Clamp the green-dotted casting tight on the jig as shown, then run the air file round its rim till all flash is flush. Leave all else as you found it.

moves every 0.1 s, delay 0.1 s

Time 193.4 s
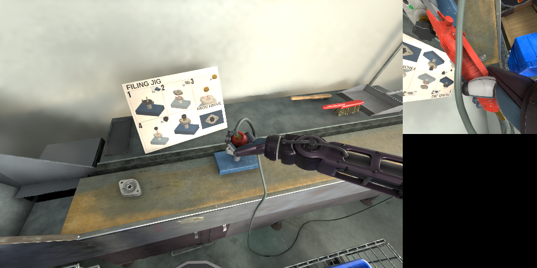C545 R520583335439479576440575473000t546552578i522544597m506525576r494523578l483530577e605556263 E522545

hold
R497497501
hold
R497497502
hold
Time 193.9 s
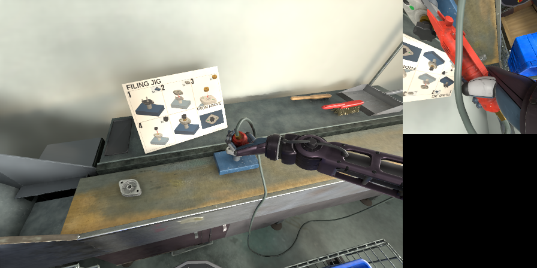C545 R520583336439479576440575473000t546552578i522544597m506525576r494523578l483530577e605556263 E522545

hold
R496497500
R497496501
hold
R497497501
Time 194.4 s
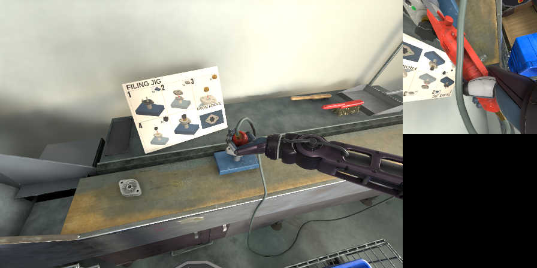C545 R521583336439479576440575473000t546552578i522544597m506525576r494523578l483530577e605556263 E522545

hold
hold
R497497501
hold
hold
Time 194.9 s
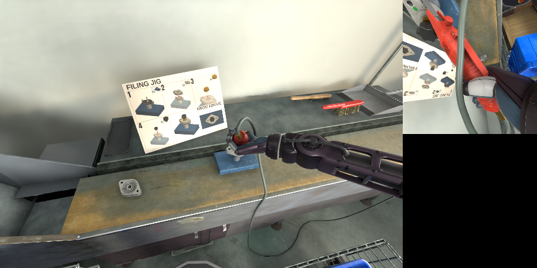C545 R521583336439479576440575473000t546552578i522544597m506525576r494523578l483530577e605556263 E522545

hold
R497497501
hold
hold
R497497501
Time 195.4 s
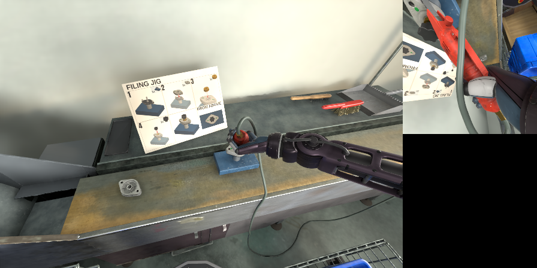C545 R521583337438479576440575473000t546552578i522544597m506525576r494523578l483530577e605556263 E522545

hold
hold
hold
R497498501
hold
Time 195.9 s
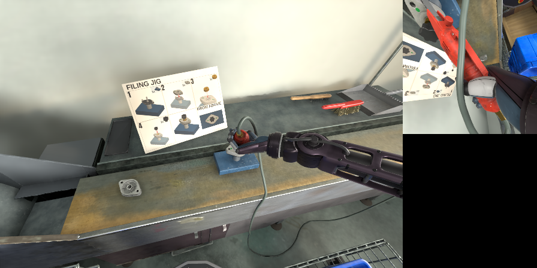C545 R522583337439479576440575473000t546552578i522544597m506525576r494523578l483530577e605556263 E522545

hold
hold
hold
hold
hold
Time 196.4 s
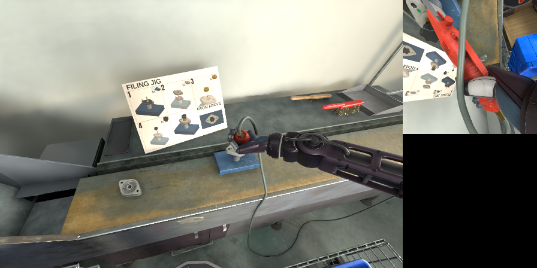C545 R522583337439479576440575473000t546552578i522544597m506525576r494523578l483530577e605556263 E522545

hold
hold
hold
hold
hold
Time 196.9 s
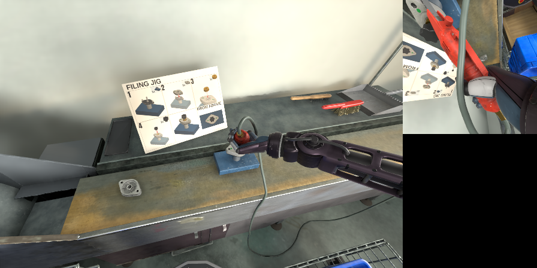C545 R522583337439479576440575473000t546552578i522544597m506525576r494523578l483530577e605556263 E522545

hold
R495497501
R494497501501498500500
R494497502501497499500
R494497502501497498500
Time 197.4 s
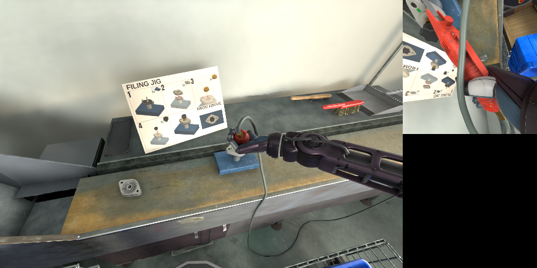C545 R521583337438479576441576472000t546552578i522544597m506525576r494523578l483530577e605555263 E522545

R494498502
R494497502501497499500
R495497502
R496497502
R497498501
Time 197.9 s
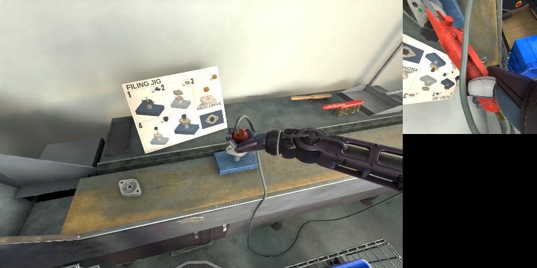C545 R521583338437482575443577471000t546552578i522544597m506525576r494523578l483530577e604553265 E522545

R498498501
R498498500503497500500
R497498499503496500500
R497498499503496500500
R497498499503496500500
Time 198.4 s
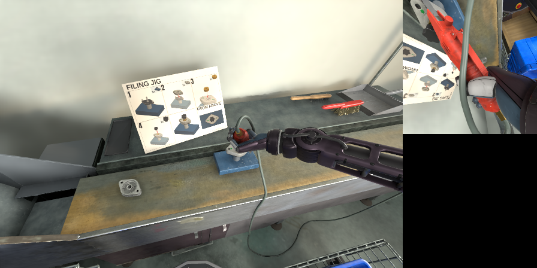C545 R521583338436482574444578470000t546552578i522544597m506525576r494523578l483530577e604554264 E522545

R497498499503495500500
R497498498503495500500
R498498498503495500500
R498498499
R498499499503496500500
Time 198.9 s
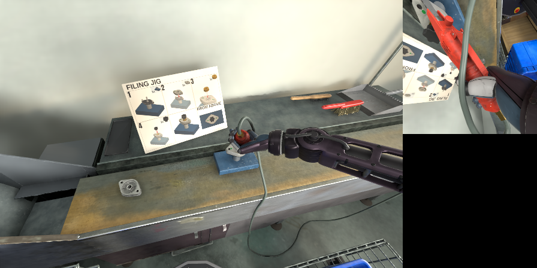C545 R522584337432482571447579469000t546552578i522544597m506525576r494523578l483530577e605555264 E522545

R497499499503495500500
R497499498503495500500
R498499498503495500500
R498499495504493499500
R498500491505491499500
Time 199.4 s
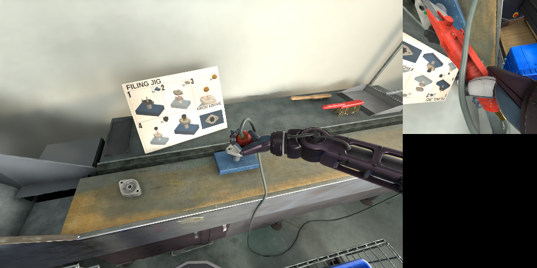C545 R523584336429481568449580469000t546552578i522544597m506525576r494523578l483530577e605556263 E522545

R499502489505489499500
R499503488505489499500
R500502489505488498500
R500502488506488498500
R501503488506488499500
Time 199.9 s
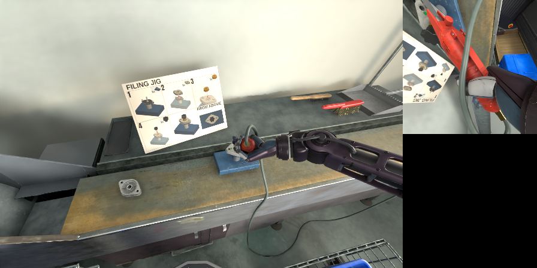C545 R524586331419481556457584467000t546552578i522544597m506525576r494523578l483530577e607559260 E522545

R502503488506488499500
R502503489505489499500
R502503489506488499500
R503503489506488500500
R504503488507488499500
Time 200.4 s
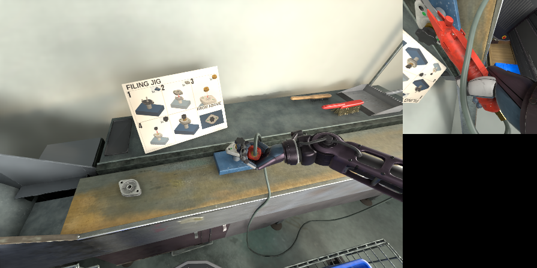C545 R527589324410480540466588467000t546552578i522544597m506525576r494523578l483530577e608562258 E522545

R504504488507488499500
R504505488507488499500
R504505489507488500500
R505505489507488500500
R506505489507488500500
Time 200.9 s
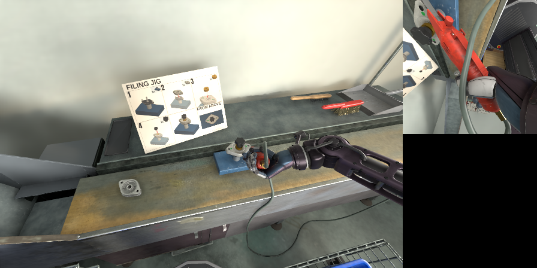C545 R531592319406479525472592471000t546552578i522544597m506525576r494523578l483530577e609565255 E522545

R505505490507488500500
R502502493505491501500
R498500496
hold
hold
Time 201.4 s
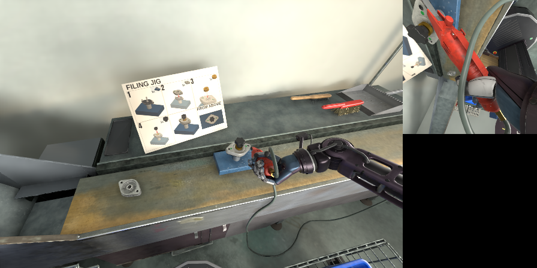C545 R534595316403478515475593474000t546552578i522544597m506525576r494523578l483530577e609567254 E522545

hold
hold
hold
R501497500501501501500
R506495500500505501500
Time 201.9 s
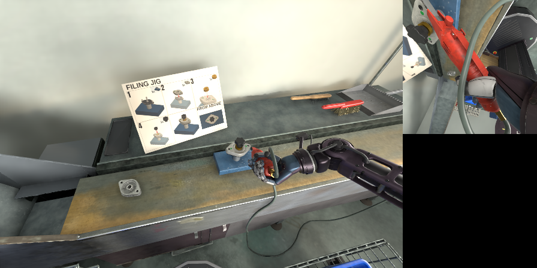C545 R535595316404478516475593474000t546552578i522544597m506524576r494523578l483530577e609567254 E522545

R504491493500505501500
R500488484l503497496
R497485477502499500500m500500495l504497495
R496483473l504497494
R496482466503496500500l504497494
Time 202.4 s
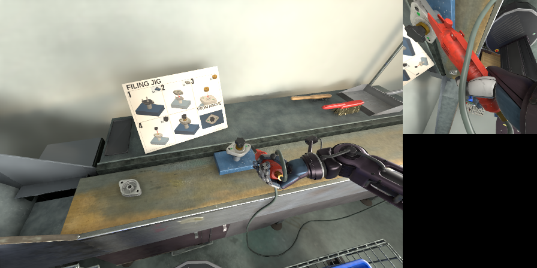C545 R536590309405477520472593476000t546551579i522543597m506524575r494522577l483529575e613565245 E522545

R497483461504494500500m500500495r500500497l504496494e509489472
R501491458507490500500l504496494
R504500459510487500500
R507512467511484501500
R509518475512483502500
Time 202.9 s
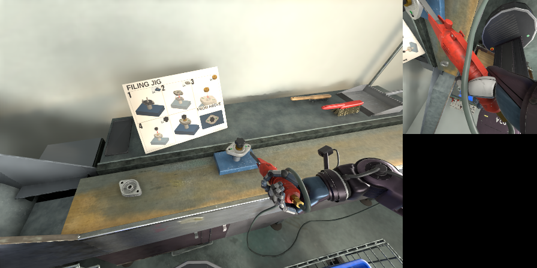C545 R538588290404473501474595482000t546551579i522543597m506523574r494522576l484528575e616564234 E522545

R509522483512482502500
R508523486512482501500
R506525491512483501500
R503526498512483501500
R496527513511485501500e489513533
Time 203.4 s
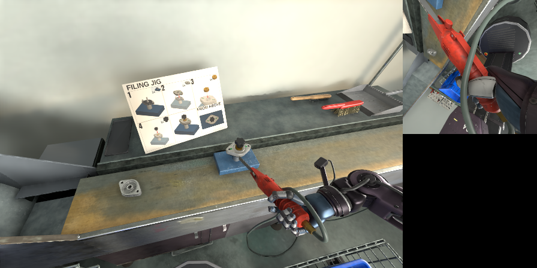C545 R542600283409472469473596492000t546551579i522543597m506523574r494522576l484528575e614571238 E522545

R490525527509488500500e484510545
R486520534506492500500e482503547
R486513533504496500500e482498543
R488508527503498499500e485497531
R490504521e488499522
